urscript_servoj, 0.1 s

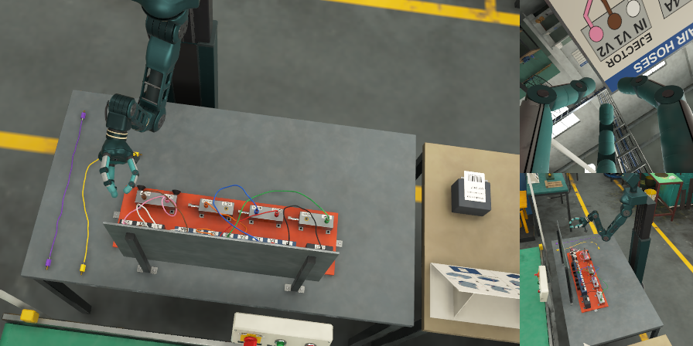R joints 18 25 138 8 -108 -39, 584 -68 383, 97 24 -1, -11 47 87, 31, tips 0 -24 153, 21 12 153, -20 12 153. Torso joints 715. Base. Camera 1131 301 1927, -39 2 -92, -10 99 6
servoj([0.3174, 0.4435, 2.4079, 0.1447, -1.8895, -0.6827])
rq_move(202)
set_thumb([0.000, -0.024, 0.153])
set_index([0.021, 0.012, 0.153])
set_middle([-0.020, 0.012, 0.153])
set_torso([0.715])
set_base([0.000, 0.000, 0.0000])

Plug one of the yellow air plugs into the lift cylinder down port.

servoj([0.3176, 0.4567, 2.4107, 0.1457, -1.9058, -0.6805])
rq_move(201)
set_middle([-0.021, 0.011, 0.153])
set_torso([0.691])
set_base([0.000, 0.000, 0.0001])
